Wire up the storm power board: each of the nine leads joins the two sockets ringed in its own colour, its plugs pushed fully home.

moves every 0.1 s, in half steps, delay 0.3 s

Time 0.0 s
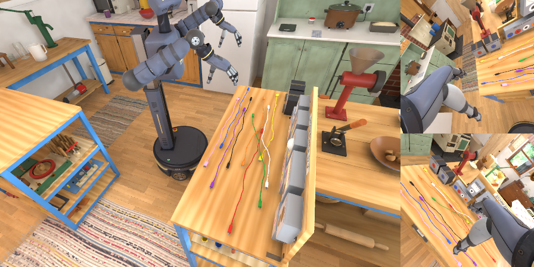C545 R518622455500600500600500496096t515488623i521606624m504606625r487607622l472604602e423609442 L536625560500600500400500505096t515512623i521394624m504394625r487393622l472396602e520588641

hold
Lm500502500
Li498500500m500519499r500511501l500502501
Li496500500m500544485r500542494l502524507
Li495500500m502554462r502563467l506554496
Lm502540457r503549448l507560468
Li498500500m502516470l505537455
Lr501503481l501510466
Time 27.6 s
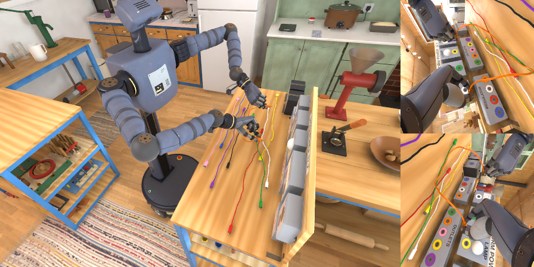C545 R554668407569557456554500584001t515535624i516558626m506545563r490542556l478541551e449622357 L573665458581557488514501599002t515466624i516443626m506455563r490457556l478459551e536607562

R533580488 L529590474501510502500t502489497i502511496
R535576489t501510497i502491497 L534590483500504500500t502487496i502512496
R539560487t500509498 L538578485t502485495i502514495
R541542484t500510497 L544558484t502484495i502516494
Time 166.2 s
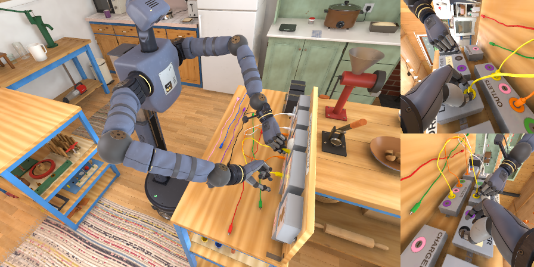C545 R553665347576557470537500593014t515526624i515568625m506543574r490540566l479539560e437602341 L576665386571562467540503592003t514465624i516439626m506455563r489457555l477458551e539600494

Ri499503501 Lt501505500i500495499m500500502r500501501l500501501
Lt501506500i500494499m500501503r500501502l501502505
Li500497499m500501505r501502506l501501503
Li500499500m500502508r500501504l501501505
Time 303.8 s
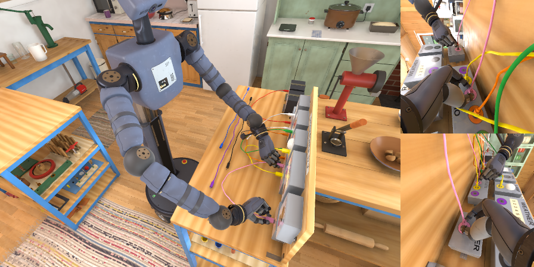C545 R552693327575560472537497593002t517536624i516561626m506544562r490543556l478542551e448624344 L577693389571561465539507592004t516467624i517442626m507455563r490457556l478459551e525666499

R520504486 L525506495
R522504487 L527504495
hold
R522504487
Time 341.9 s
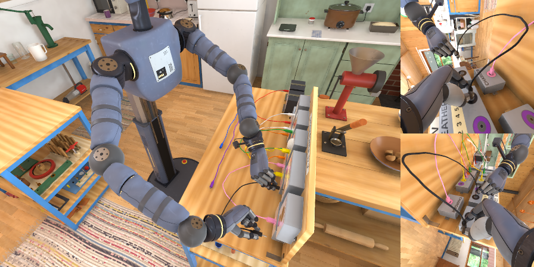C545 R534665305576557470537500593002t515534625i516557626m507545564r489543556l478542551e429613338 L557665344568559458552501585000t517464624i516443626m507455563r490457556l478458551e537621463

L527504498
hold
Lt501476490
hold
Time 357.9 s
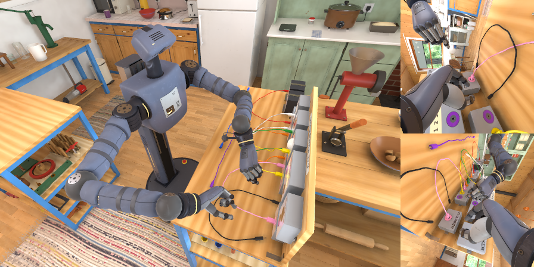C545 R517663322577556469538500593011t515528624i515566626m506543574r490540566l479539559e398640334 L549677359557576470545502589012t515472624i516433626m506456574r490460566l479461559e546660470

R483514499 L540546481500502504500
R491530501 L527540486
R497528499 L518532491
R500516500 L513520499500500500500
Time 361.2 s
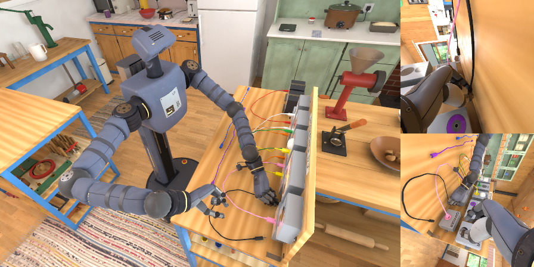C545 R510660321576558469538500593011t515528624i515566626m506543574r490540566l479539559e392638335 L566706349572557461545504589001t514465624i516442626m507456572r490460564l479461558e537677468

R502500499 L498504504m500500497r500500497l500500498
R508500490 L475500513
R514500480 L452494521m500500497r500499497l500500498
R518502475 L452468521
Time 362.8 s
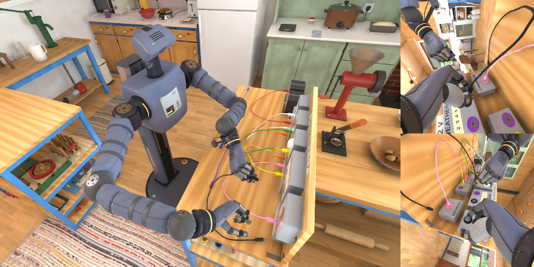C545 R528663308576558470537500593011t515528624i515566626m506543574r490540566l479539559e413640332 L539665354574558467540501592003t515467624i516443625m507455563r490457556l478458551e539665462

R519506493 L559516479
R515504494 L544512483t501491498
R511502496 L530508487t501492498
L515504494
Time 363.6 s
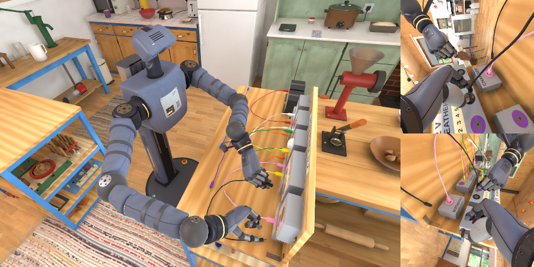C545 R535665305576558470537500593011t515528624i515566626m506543574r490540566l479539559e423641333 L552665347576558470537500593002t515466624i516443626m507455563r490457556l478458551e539657458

hold
R500500500 L512498493499500503500t501489497i501510497e505478497
L524496486500498504500i501511496e506462494
L525496487t501487496i502512496e503468493
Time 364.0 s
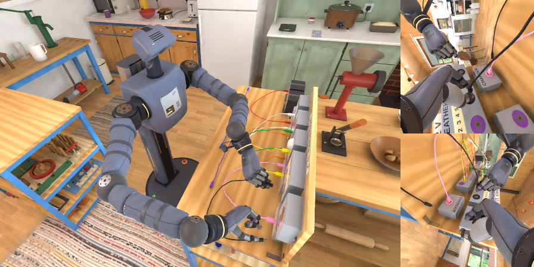C545 R535665305576558469537500593011t515528624i515566626m506543574r490540566l479539559e422641333 L552665347576558470537500593002t515466624i516443626m507455563r490457556l478458551e539657458

L516500493501500502500t501489496i502511496e502480496
L513500495e503486501
L514498496e503486501
L514498496e502488499
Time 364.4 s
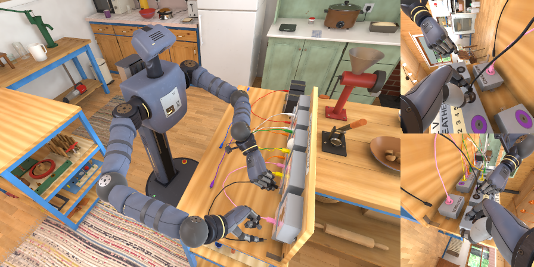C545 R535665305576558469537500593011t515528624i515566626m506543574r490540566l479539559e422641333 L556665344575559471536500593002t514466624i516443626m507455563r490457556l478458551e540652457

L515500498
Lt501487497i502512496
Lt501485496i502514495
Lt502483494i503517493
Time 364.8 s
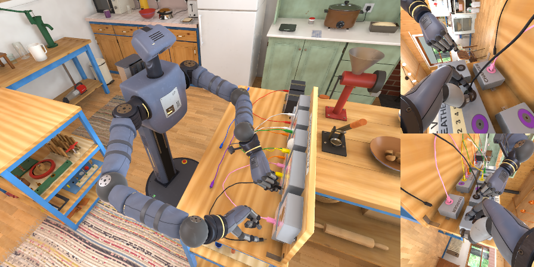C545 R535665305576558469537500593011t515528624i515566626m506543574r490540566l479539559e422641333 L558665344575560471537500593002t515466624i516443625m507455563r490457556l478458551e541649457

Lt502481493i503519492
L504502500t502476490i504524489
L507502500t503472487i505528485
L510502501t503471487i506529485
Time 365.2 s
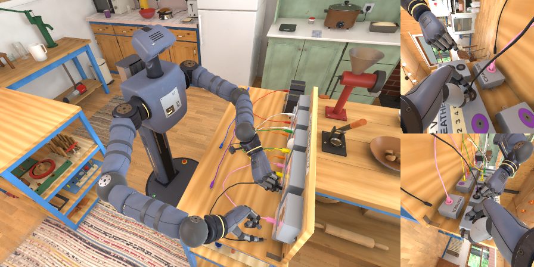C545 R535665305576558469537500593011t515528624i515566626m506543574r490540566l479539559e422641333 L559665343575559471537500593001t515465624i517443626m507455563r490457556l478458551e541649457

L513504502
L514504501
hold
hold
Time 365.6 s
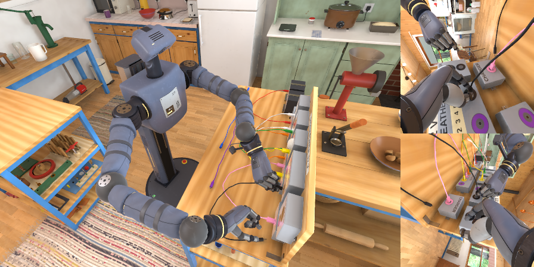C545 R535665305576558469537500593011t515528624i515566626m506543574r490540566l479539559e422641333 L559665343575560470537500593000t515465624i516444625m507455563r490457556l478458551e541649457

hold
L517504501
L522504501
L523504500
L525504499
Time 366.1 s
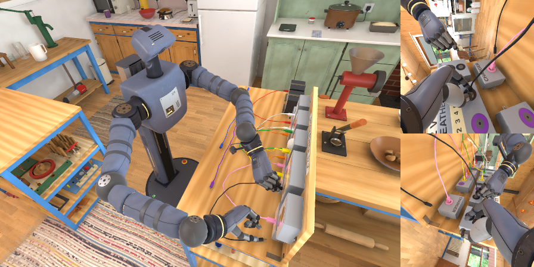C545 R534665305576558469537500593011t515528624i515566626m506543574r490540566l479539559e422641333 L560665343575560470537500593000t515465624i516444625m507455563r490457556l478458551e541649457

hold
hold
hold
L513504502
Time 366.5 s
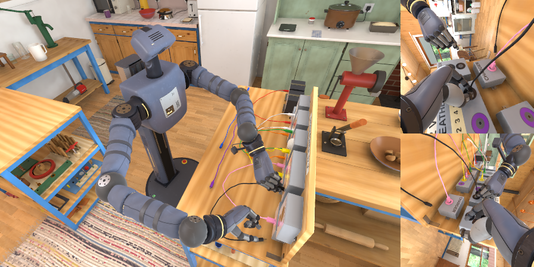C545 R534665305576558469537500593011t515528624i515566626m506543574r490540566l479539559e422641333 L561665343574560470537500593000t515465624i516444625m507455563r490457556l478458551e541648457

L507502503
L501502502
L498500501
L498500504
L499500503
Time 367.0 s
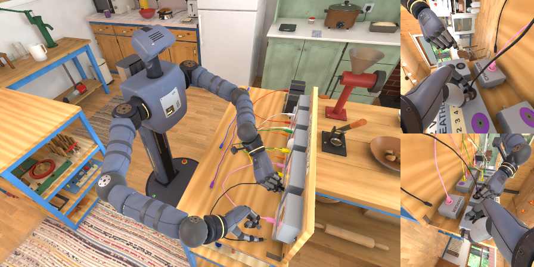C545 R535665305576558469537500593011t515528624i515566626m506543574r490540566l479539559e422641333 L561665343575560470537500593000t515464624i516444625m507455563r490457556l478458551e541648457

hold
hold
Lt502485495i503516494
Lt500501500i500501500
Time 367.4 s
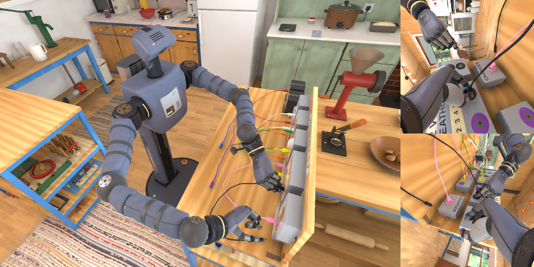C545 R535665305576558470537500593011t515528624i515566626m506543574r490540566l479539559e423641333 L561665343575559471537500593000t514464624i516444625m507455563r490457556l478458551e541649457

Lt500502500i500499500
Lt500502500i499498500
Lt500503499i499497499
Lt500506500i499493499m500500502r500501502l500501501
Lt500505500m500501506r500503503l501503503
Lt501503501m500501504r500502506l501502505
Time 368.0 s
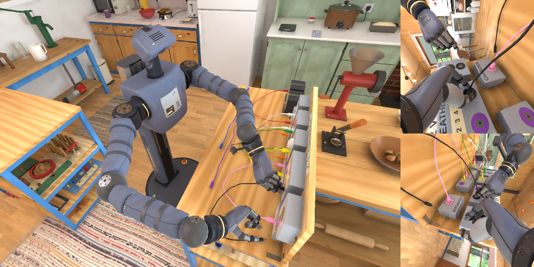C545 R535665305576558469537500593011t515528624i515566626m506543574r490540566l479539559e423641333 L560665343575559471537500593004t514467624i516441626m507455563r490457556l478458551e541649457

Lm500502505r500501504l500501503
Lm500501504r500500503l500500502
R485496506e478494499 L487496505m499501504r500500502l500500502
R456490517e450490495 L464490514r500500502
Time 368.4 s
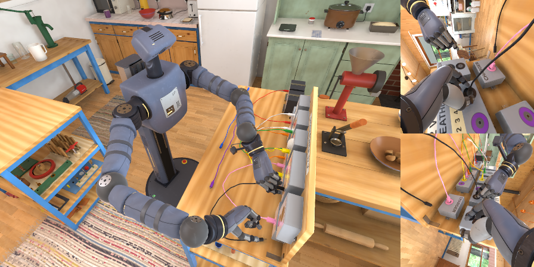C545 R535665305576558469537500593011t515528624i515566626m506543574r490540566l479539559e423641333 L560665343575559471536500593012t514472624i515434625m507456568r490460560l479461554e541649457

R427486522501498502500e422490498 L438486521m500500502r500500502l501500502
R406492521502498503500e408490501 L421484524500502500500r500500502l501500502
R396504513504496507500 L412488520500506500500m500499502r500500502
R395516504505496509500 L409492512500510500500l500500501
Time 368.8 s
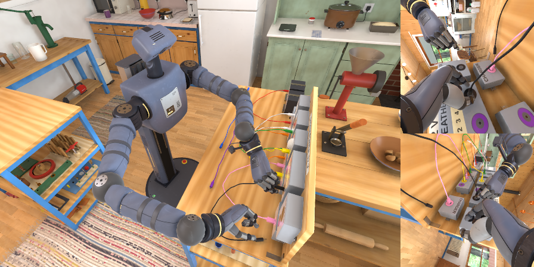C545 R531665307576558469537500593011t515528624i515566626m506543574r490540566l479539559e417640332 L557665344575560471537500593012t515473625i515434625m506458572r490460563l478461557e541649458

R397522499506494510500 L406496507500510500500r500500501l500500501e491494489
R396524497504494511500 L408496506499510498500e496468489
R398522498504494511500 L411496507499510498500e497446488
R406520498504496511500 L420498506500510500500e494444485
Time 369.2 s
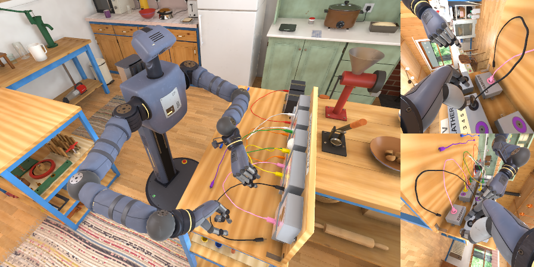C545 R510665310574561472536500593011t515528624i515566626m506543574r490540566l479539559e398639334 L539662348573559467541500591013t515473625i515433625m506457574r490460566l479461559e541650458

R420518499505496509500e469494511 L431498506500510500500e493446488
R433516498504496507500e463502515 L443500506501508502500e491452489
R455512499501498506500 L462500502e493470492
R479504501 L482498501500502500500e493488492
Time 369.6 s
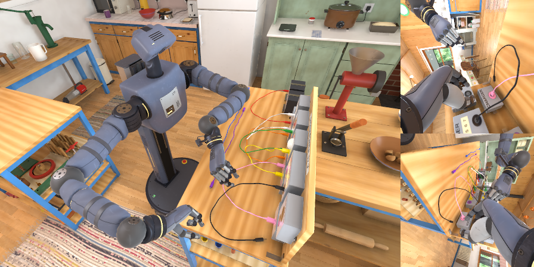C545 R488670310570568477532500595011t515528624i515566626m506543574r490540566l479539559e383638338 L520661349572558461547501588013t515473625i515433625m506457574r490460566l479461560e540641455

Le500492500
hold
hold
hold
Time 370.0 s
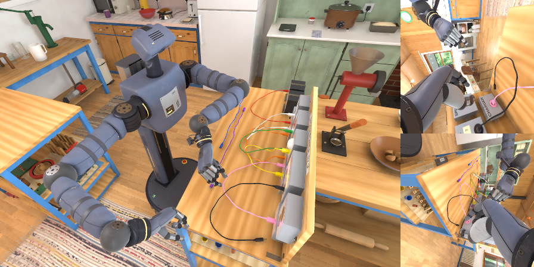C545 R477673309567571479530499595011t515528624i515566626m506543574r490540566l479539559e377637341 L511661350570558459551500586013t515473625i515433625m506457574r490460566l479461560e538634453

B500500501
B500500510
B500500526
B500500544
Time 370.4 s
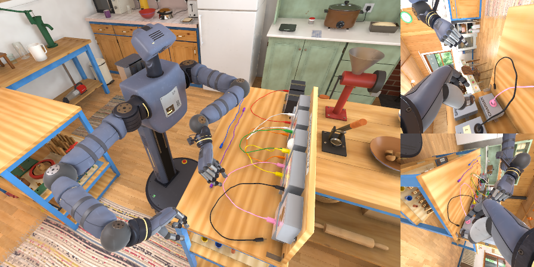C545 R477673309567571479530499595011t515528624i515566626m506543574r490540566l479539559e377637341 L511661350570558459551500586013t515473625i515433625m506457574r490460566l479461560e539634454

R506500503 L506500503 B500500557
R506500504 B500500563
B500500564
R500498500 B500500558
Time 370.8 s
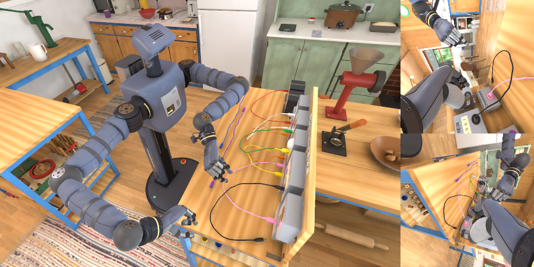C545 R488673313569571484524499597011t515528624i515566626m506543574r490540566l479539559e386637337 L519661356573558464545500590013t515473625i515433625m506457574r490460566l479461560e539634461

B500500546
R498498499 B500500530
R495500497 B500500513
R493500496 L495500497
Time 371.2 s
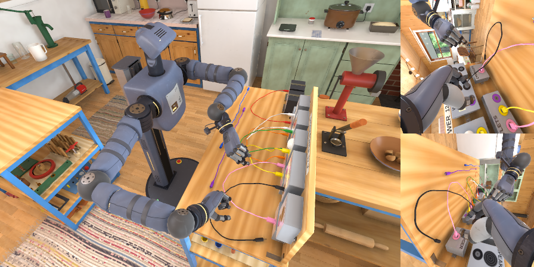C545 R518673327570571497505499600011t515528624i515566626m506543574r490540566l479539559e413637331 L540661374578558478527500596013t515473625i515433625m506457574r490460566l479461560e540634482

R495500497
hold
hold
L502498502
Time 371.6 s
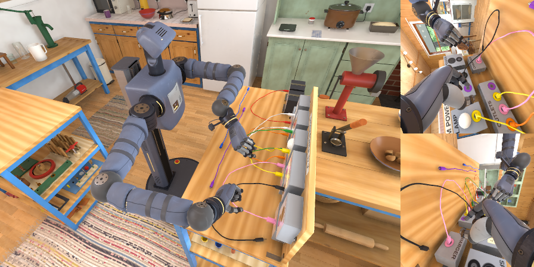C545 R525673332570571501500499600011t515528624i515566626m506543574r490540566l479539559e420637331 L544661381579558482522501598013t515473625i515433625m506457574r490460566l479461560e539634488

hold
hold
hold
hold
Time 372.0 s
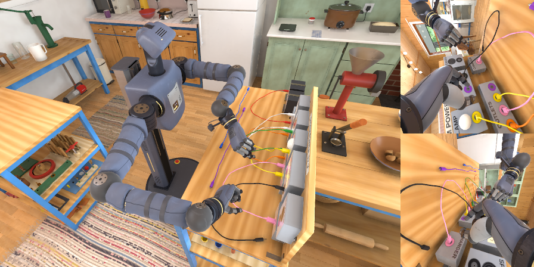C545 R525673331570571501500499600011t515528624i515566626m506543574r490540566l479539559e420637331 L544661380579558482522500598013t515473625i515433625m506457574r490460566l479461560e539634487

R514506480501498506500 L486488491500504500500
R529516458501496512500 L470474478500508500500
R542524443502494516500 L460466468500512500500e487458478
R545532438502494516500 L457468465500514500500e482446473
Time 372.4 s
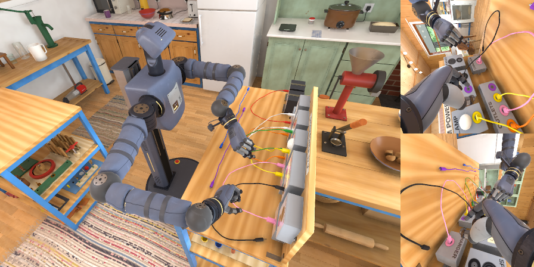C545 R525673331570571501500499600011t515528624i515566626m506543574r490540566l479539559e420637331 L544661380579558482522500598013t515473625i515433625m506457574r490460566l479461560e539634487

R545538447501494514500 L456476467500514498500
R540542460499496513500 L456490471500514498500
R535542472498498509500 L471510480500510500500
R528540481499498504500 L486528491500506500500
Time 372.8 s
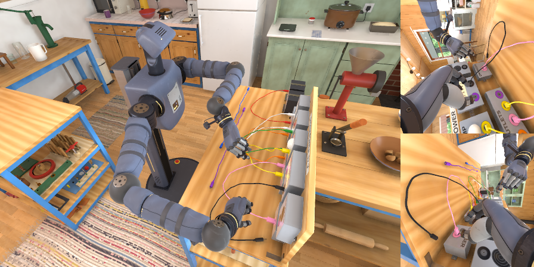C545 R532678320563578505496497600011t515528624i515566626m506543574r490540566l479539559e438639330 L536655374578558476530500596013t515473625i515433625m506457574r490460566l479461560e536626483

R520536489 L493534495
R515526494 L498526498
R507514496 L498516502
R502504500
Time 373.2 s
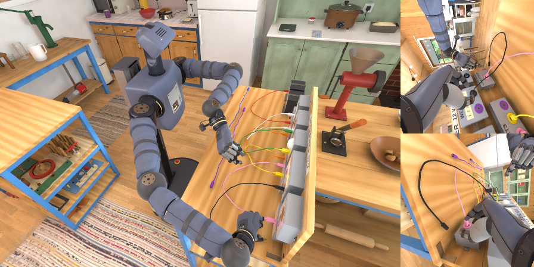C545 R540687314557582507493496600011t515528624i515566626m506543574r490540566l479539559e456642334 L530656369576558470537500593013t515473625i515433625m506457574r490460566l479461560e534627479

L500500502
hold
hold
hold
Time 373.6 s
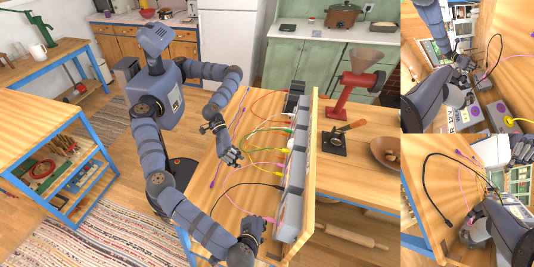C545 R542691313557582507493497600011t515528624i515566626m506543574r490540566l479539559e461644335 L529660369576557470537500593013t515473625i515433625m506457574r490460566l479461560e534630479

R498518500501500485500
R494538501502500471500
R492546500502502465500
R493544497502502465500
R496542499502502471500
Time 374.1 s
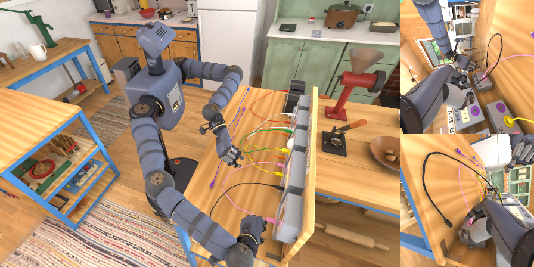C545 R542692313560579507493497600011t515528624i515566626m506543574r490540566l479539559e459645335 L530660369576557470537500593013t515473625i515433625m506457574r490460566l479461560e534629479

R496538501501500477500
R498530502501500487500
R500524500501500496500
hold
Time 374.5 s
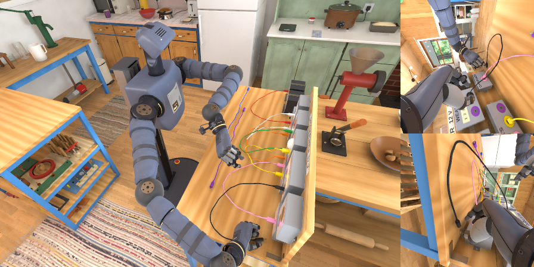C545 R541701313578562507494497600011t515528624i515566626m506543574r490540566l479539559e450652333 L529660369576557470537500593013t515473625i515433625m506457574r490460566l479461560e534629479

hold
R500504502
Rt502499500
Rt502504501i500495500
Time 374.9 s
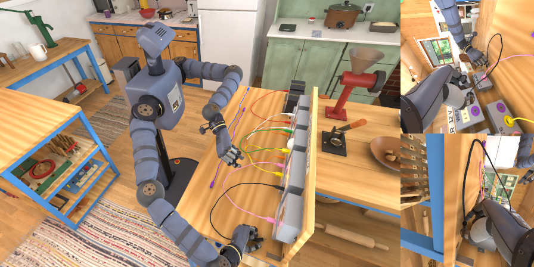C545 R541706313582557507493497600011t514528624i515566626m506543574r490540566l479539559e450655334 L529660369576557470537500593013t515473625i515433625m506457574r490460566l479461560e534629479

R500502500i500494500
Rt502505500i501493500
Rt502508499i501493499
R500502500i501492499
Rt501506500
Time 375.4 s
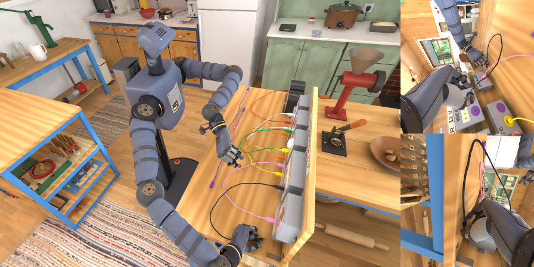C545 R541706313582557507493497600009t513529625i515563626m506543574r490540566l479539559e450655334 L529660369576557470537500593013t515473625i515433625m506457574r490460566l479461560e534630479

Rt501503499i501494498
Rt502510496i502488495m500500498r500500498l500501498
Rt502516494i503483493m500500497r500500497l501500497
Rt502517494i503482493m500500497l501500497
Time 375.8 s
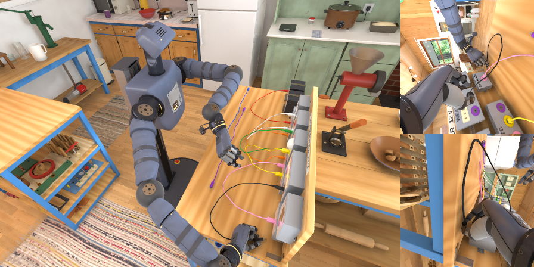C545 R541706313582557507493497600002t514534625i516559626m506543574r490540566l479539559e450655334 L529660369576557470537500593013t515473625i515433625m506457574r490460566l479461560e534630479

Rm500500497r500500497l501500498
Rm500500497r500500497l500500498
Rt503516494m500500497l500500498
R500498498m500500497r499500497l500500498 L502500502
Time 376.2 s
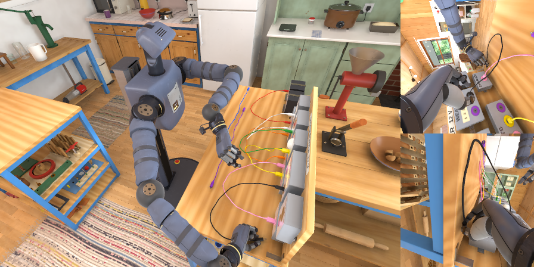C545 R541706313582557507493497600000t514535624i516557625m506543571r490540563l479539557e450655334 L529660369576557470537500593013t515473625i515433625m506457574r490460566l479461560e534629479

R498476498 L508502508500498500500
R496448501t502514496i503485495m500500497r500501497l500501498 L517504519500496500500
R495422507t501509498i501491497m500500497 L523504530500494500500
R496410517t501507498i501492497 L527504535500492500500
